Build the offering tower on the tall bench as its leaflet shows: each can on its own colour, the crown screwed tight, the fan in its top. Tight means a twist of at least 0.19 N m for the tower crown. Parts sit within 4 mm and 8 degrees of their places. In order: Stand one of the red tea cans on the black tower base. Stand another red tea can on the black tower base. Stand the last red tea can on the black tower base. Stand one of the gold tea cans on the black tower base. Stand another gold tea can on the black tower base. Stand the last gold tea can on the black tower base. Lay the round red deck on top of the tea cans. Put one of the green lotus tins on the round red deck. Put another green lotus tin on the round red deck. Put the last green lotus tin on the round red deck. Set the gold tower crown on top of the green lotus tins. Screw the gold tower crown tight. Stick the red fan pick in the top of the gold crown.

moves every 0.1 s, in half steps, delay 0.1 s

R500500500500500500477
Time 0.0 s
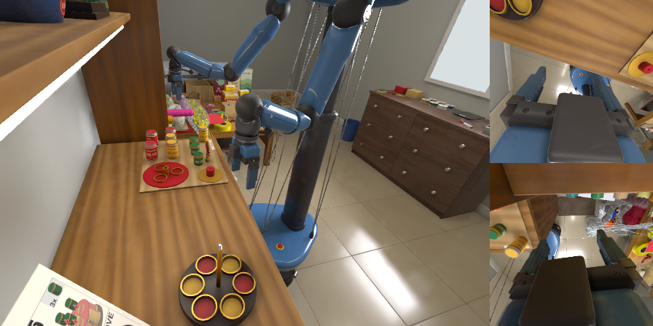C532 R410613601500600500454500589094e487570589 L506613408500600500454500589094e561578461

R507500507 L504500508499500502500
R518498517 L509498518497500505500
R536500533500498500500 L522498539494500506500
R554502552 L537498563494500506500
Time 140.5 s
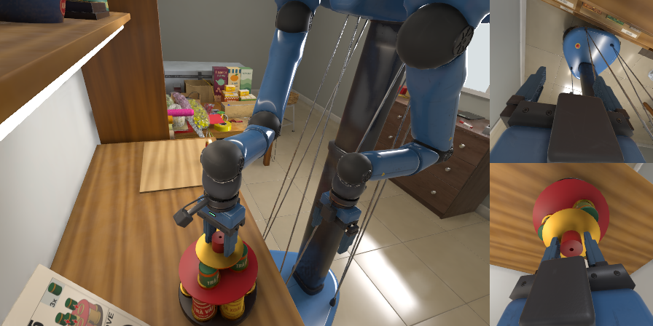C532 R493616345500600500583500444047e519572419 L568631369500600500455500589094e640573405

hold
R501500503500500500460
R501500503500502500460
R500500500500502500460
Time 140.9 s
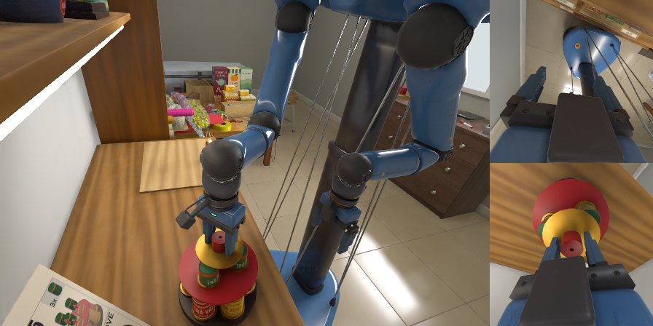C532 R493616345501600500585499447047e519573419 L568631369500600500455500589094e640573405

hold
hold
R500498500500500500463
hold
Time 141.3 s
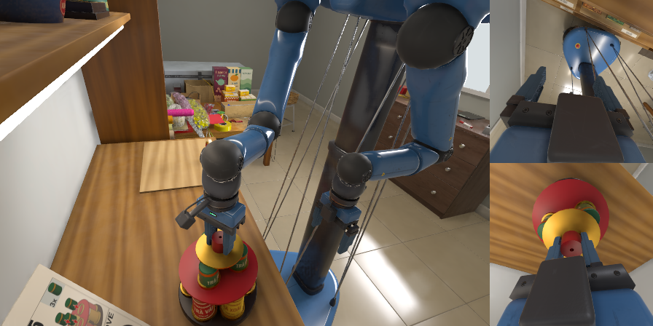C532 R493617345501600500585499447037e519572419 L568631369500600500455500589094e640573405

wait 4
R500498500500546500500
R500500500500592500500
R500500500502608501500
R500500500502608501500
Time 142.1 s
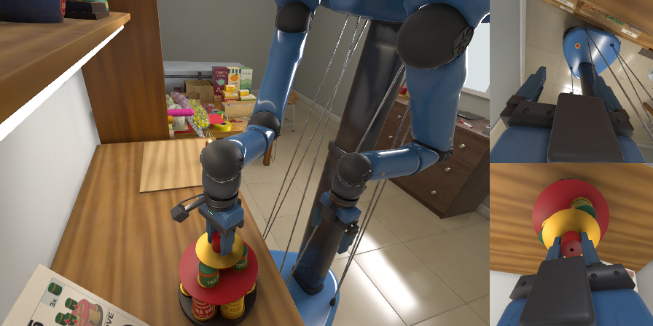C532 R493617345501600500562499421037e519573419 L568631369500600500455500589094e640573405

R500500500502608501500
R500500500502610501500
R500500500502610501500
R500500500500608500500
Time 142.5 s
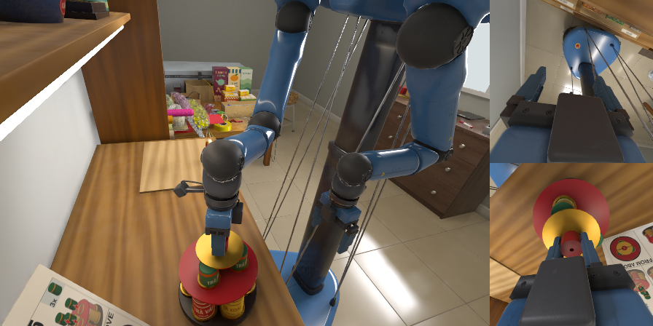C532 R493617345500600499483499401037e519573419 L568631369500600500455500589094e640573405

R500500500500608500500
R501500498500610500500
R501500498500610500500
R499500497501608498500
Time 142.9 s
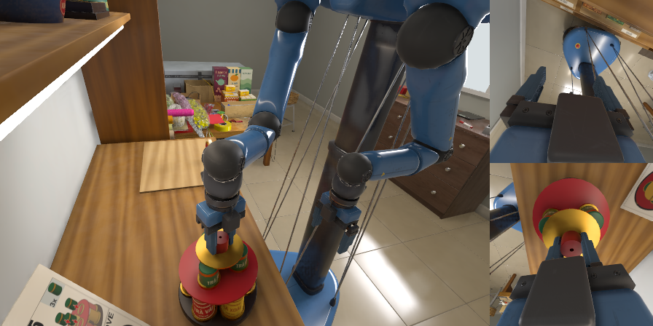C532 R493617345499600500416499446037e520573419 L568631369500600500455500589094e640573405

R499500497501608498500
R499500497500610500500
R498500499500610500500
R498500499500610500500
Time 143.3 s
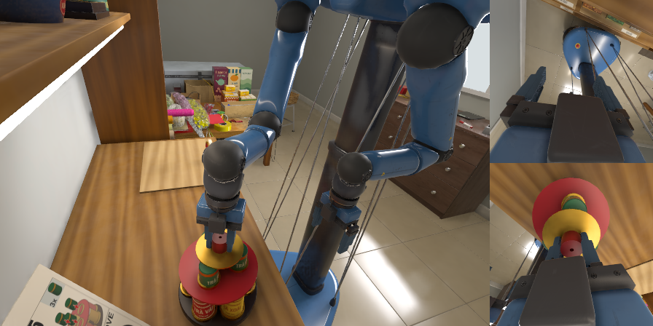C532 R494617345499600500403499526037e520573419 L569631369500600500455500589094e640573405

R498500499500610500500
R498500499500608500500
R498500499500608500500
R498500499500610500500
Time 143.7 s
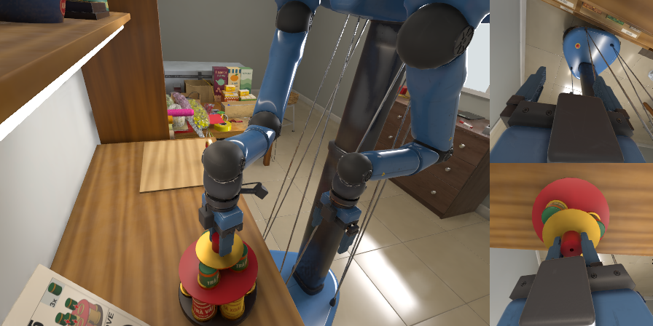C532 R494617345500600501454499589037e520572419 L569631369500600500455500589094e640573405

R498500499500610500500
R498500499500610500500
R498500499500608500500
R498500499500608500500
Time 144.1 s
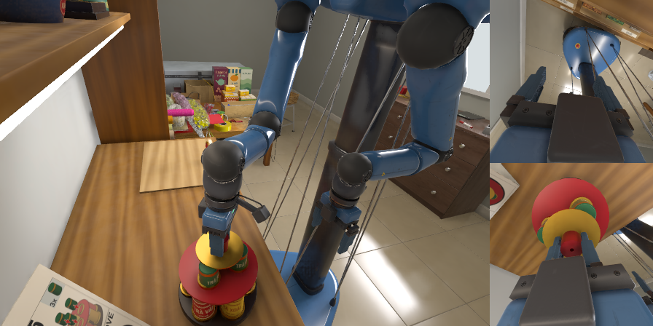C532 R494617345500600500535499594037e519572419 L569631369500600500455500589094e640573405

R498500499500610500500
R497500501500610500500
R497500501500610500500
R500500500500602500514
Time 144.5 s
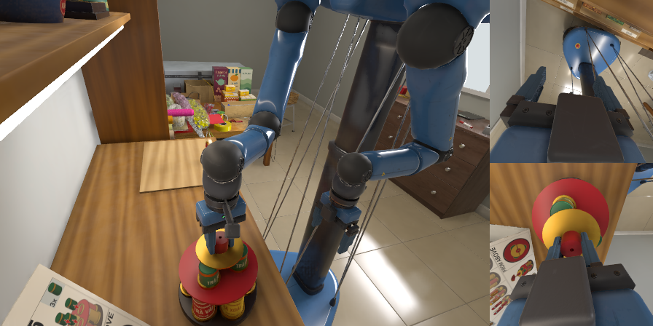C532 R494617345501600500593499537037e519572419 L569631369500600500455500589094e640573405

R500500500500562500511
R500500500500520500500
hold
R500500500500500500500
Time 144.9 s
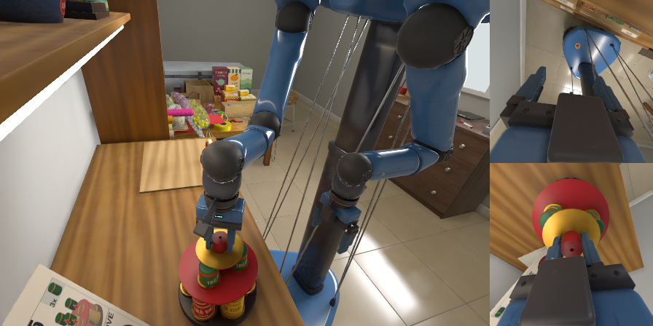C532 R493617345500600500599500489046e519573419 L568631369500600500455500589094e640573405

hold
R500498500500492500500
R499498502500454500500
R499500502500412500500
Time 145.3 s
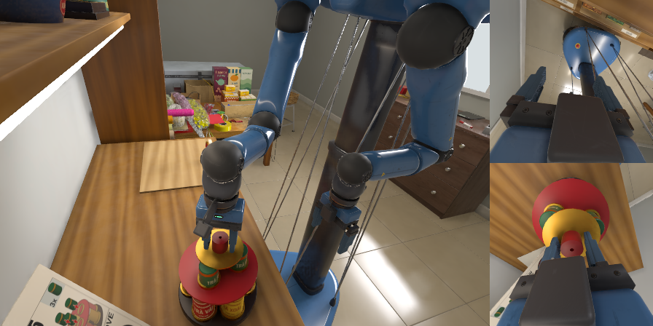C532 R493617345500600500600500491048e519572419 L568631369500600500455500589094e640573405

R502500501500394500500
R502500501500392500500
R500500500500392500500
R500500500500392500500
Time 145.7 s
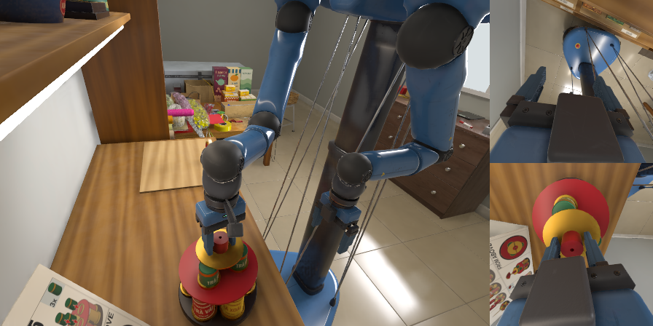C532 R493617345500600500580500561048e519573419 L568631369500600500455500589094e640573405

R500498500500390500500
R500498500500390500500
R500498500500390500500
R500500500500390500500
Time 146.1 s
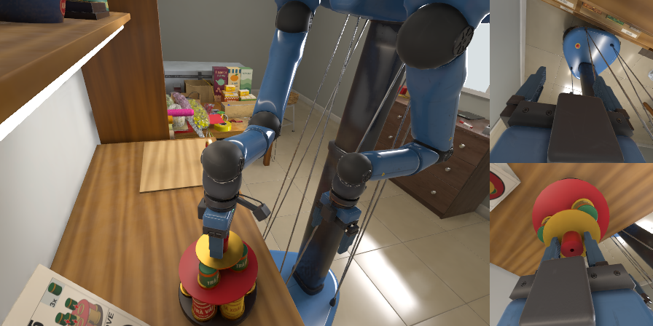C532 R493617345500600500509500600048e519572419 L568631369500600500455500589094e640573405

R500500500500392500500
R500500500500392500500
R500498500500390500500
R500500500500390500500
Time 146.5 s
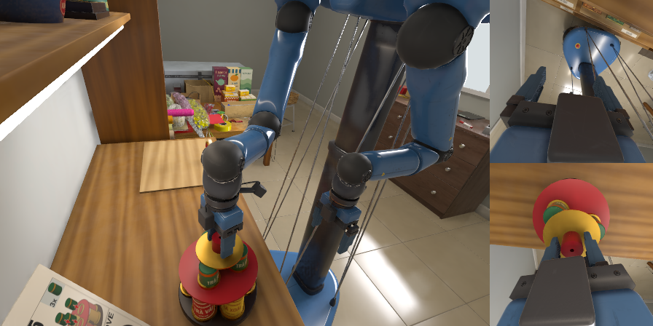C532 R493617345500600500432500574048e519572419 L568631369500600500455500589094e640573405

R500500500500392500500
R500500500500392500500
R500498500500390500500
R500498500500390500500
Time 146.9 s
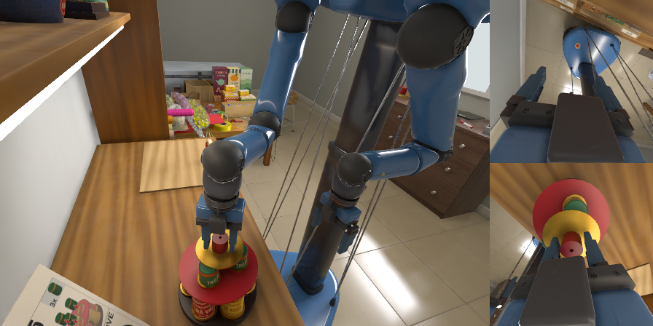C532 R493617345500600500400500500048e519573419 L568631369500600500455500589094e640573405

R500498500500390500500
R500500500500392500500
R500500500500392500500
R500500500499390502500
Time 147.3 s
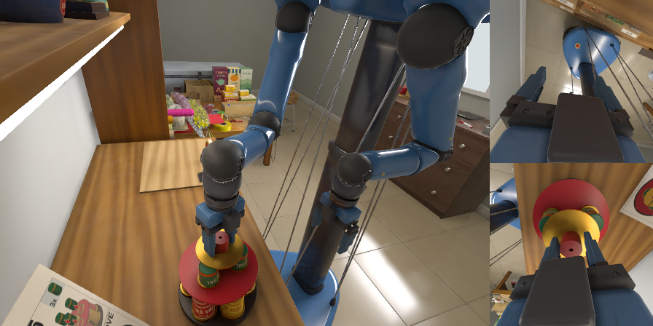C532 R493617345500600500433500426048e519572419 L568631369500600500455500589094e640573405

R502498501499390502500
R501500503500390500500
R499500502500392500500
R500500500500392500500
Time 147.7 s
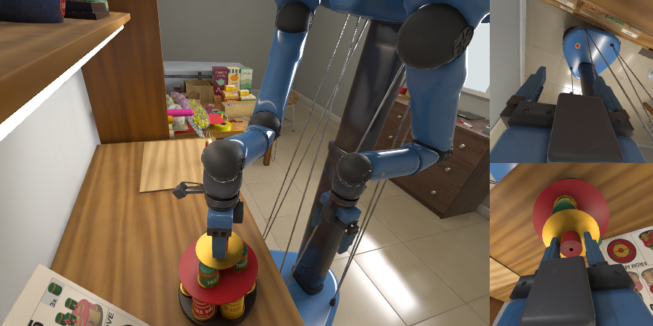C532 R493617345500600500511500401048e519573419 L568631369500600500455500589094e640573405

R500500500500390500500
R500498500500398500500
R500498500500438500500
R500500500500478500500
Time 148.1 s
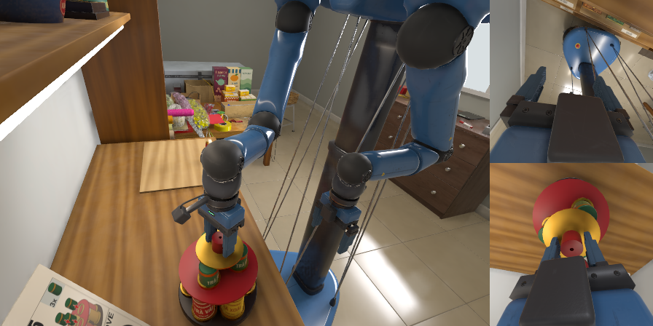C532 R493617345500600500579500439048e519573419 L568631369500600500455500589094e640573405

hold
R500500500500500500460
R500498500500500500460
R500498500500500500460
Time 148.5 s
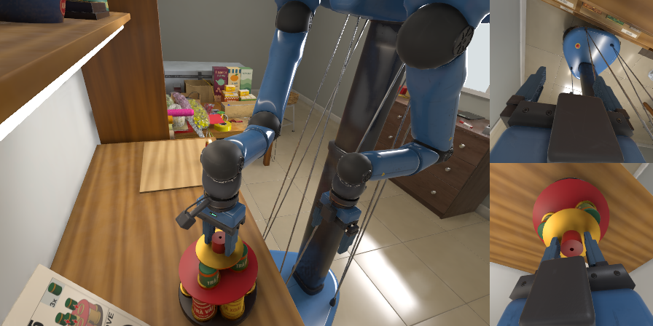C532 R493617345500600500585500447048e519572419 L568631369500600500455500589094e640573405

R500500500500502500460
R500500500500502500490
R500500500500500500490
R500500500500500500490
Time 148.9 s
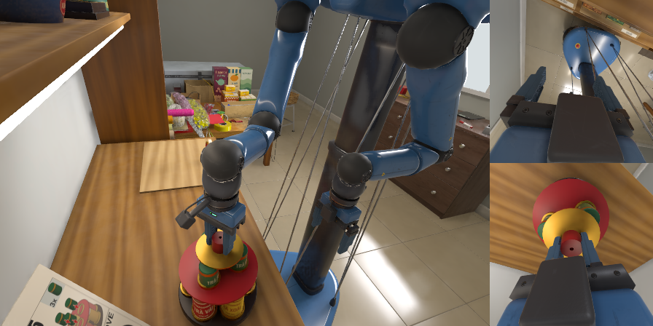C532 R493616345500600500585500447037e519572419 L568631369500600500455500589094e640573405

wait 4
R500500500500546500500
R500500500500592500500
R500500500500608500500
R500500500500608500500
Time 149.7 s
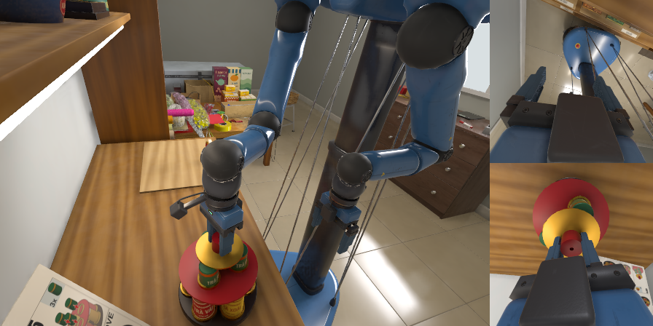C532 R493616345500600500553500415037e519573419 L568631369500600500455500589094e640573405

R500500500500608500500
R500500500500610500500
R500500500500610500500
R501500498500608500500
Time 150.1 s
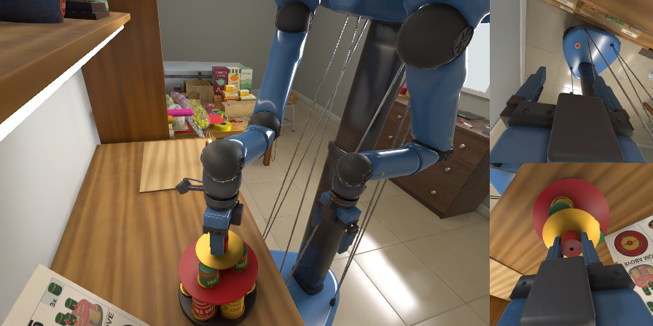C532 R493617345500600500473500404037e519573419 L568631369500600500455500589094e640573405

R501500498500608500500
R501500498500608500500
R501500498500610500500
R499500497500610500500
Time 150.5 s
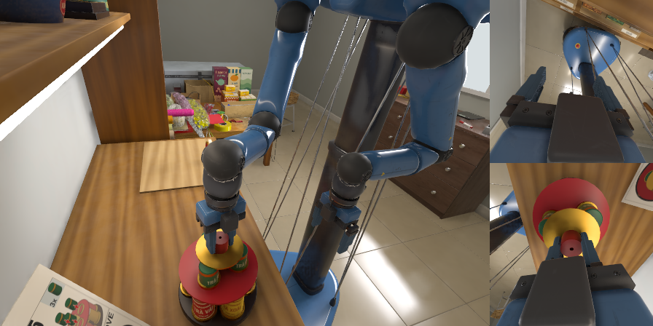C532 R493617345500600500411500455037e520573419 L568631369500600500455500589094e640573405

R499500497500610500500
R499500497500610500500
R499500497500608500500
R499500497500608500500
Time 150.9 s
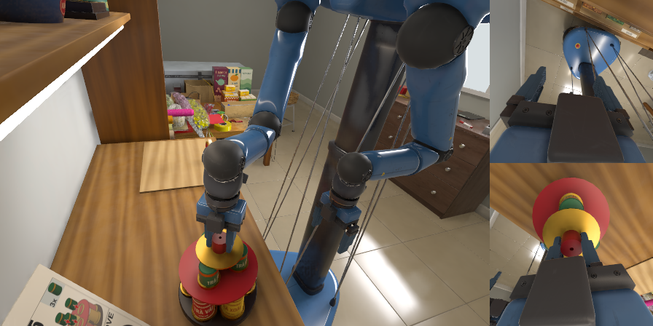C532 R494617345500600500407500536037e520573419 L569631369500600500455500589094e640573405

R499500497500608500500
R498500499500610500500
R498500499500610500500
R498500499500608500500
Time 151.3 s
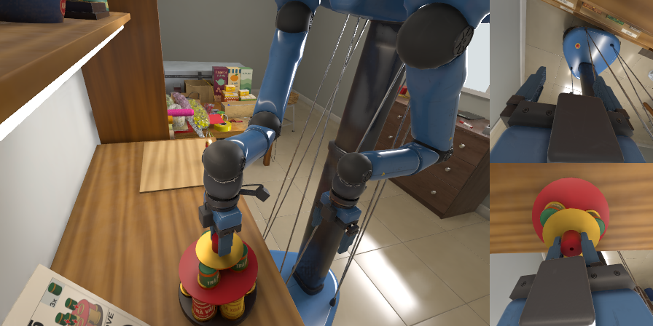C532 R494617345500600500464500593037e520573419 L569631369500600500455500589094e640573405

R498500499500608500500
R498500499500610500500
R498500499500610500500
R497500501500610500500
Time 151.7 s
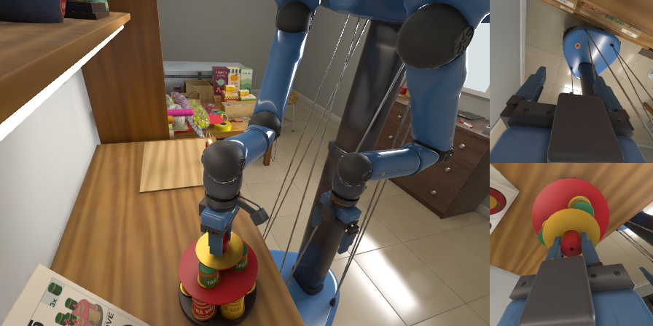C532 R494617345500600500545500590037e520572419 L569631369500600500455500589094e640573405

R497500501500608500500
R497500501500608500500
R497500501500610500500
R499500502500602500514
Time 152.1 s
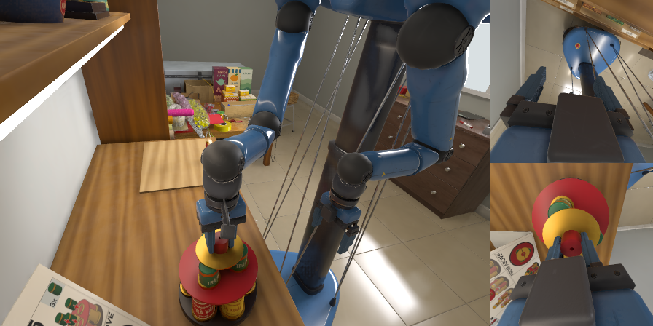C532 R494617345500600500596500528037e519572419 L569631369500600500455500589094e640573405

R499500502500562500511
R499500502500522500500
hold
R500500500500492500500
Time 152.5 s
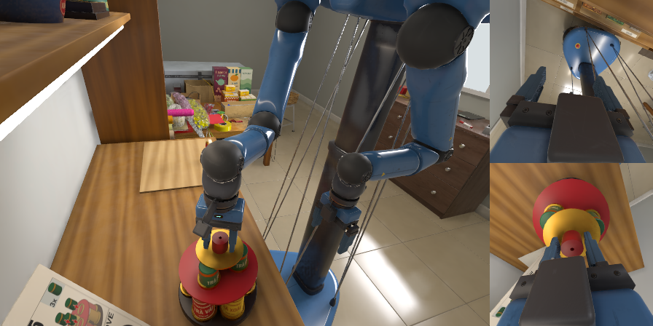C532 R493617345500600500599500489048e519573419 L568631369500600500455500589094e640573405

R500500500500452500500
R501500498500412500500
R502500501500394500500
R502498501500392500500
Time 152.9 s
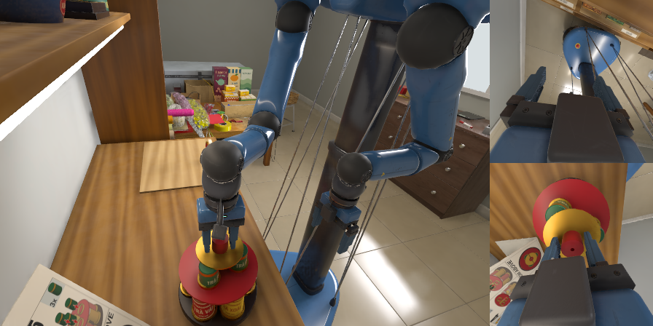C532 R493617345500600500594500533048e519572419 L568631369500600500455500589094e640573405

R500498500500392500500
R500500500500390500500
R500500500500390500500
R500500500500392500500
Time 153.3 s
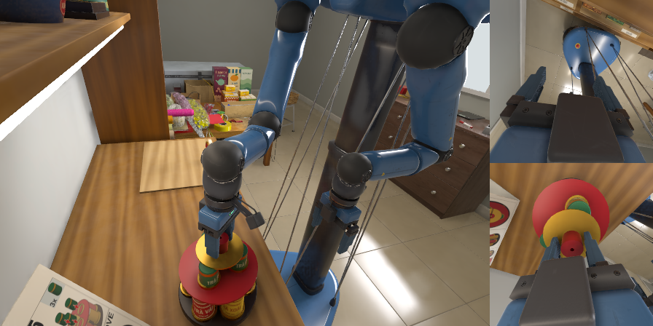C532 R493617345500600500539500592048e519572419 L568631369500600500455500589094e640573405

R500500500500392500500
R500500500500390500500
R500498500500390500500
R500498500500392500500
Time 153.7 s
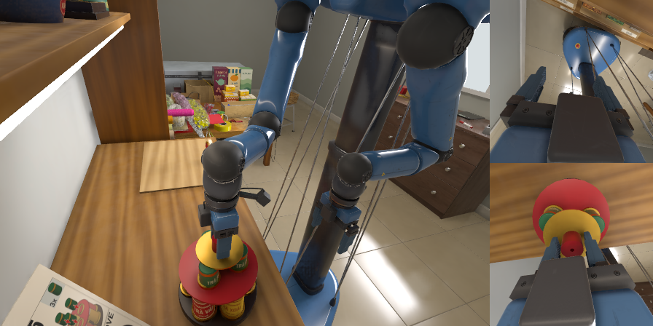C532 R493617345500600500458500591048e520573419 L568631369500600500455500589094e640573405

R500500500500392500500
R500500500500390500500
R499500502500390500500
R499500502500392500500
